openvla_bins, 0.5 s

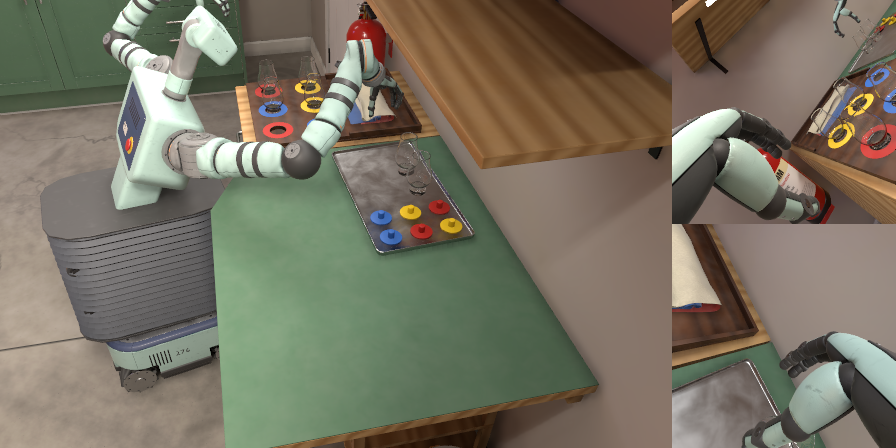R 126 -309 1540, 0 76 65, 80 -39 45, 67, tips 13 -1 105, 18 78 106, 4 79 105. L -391 -683 1903, 42 75 52, -88 19 43, 52, tips 13 -7 105, 18 -71 106, 4 -72 106. Base. Camera 943, 0 -76 -65

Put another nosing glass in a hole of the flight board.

175 167 112 129 136 134 211 128 128 128 128 128 128 128 128 128 128 128 128 128 128 128 164 128 128 128 128 128 128 128 128 128 128 128 128
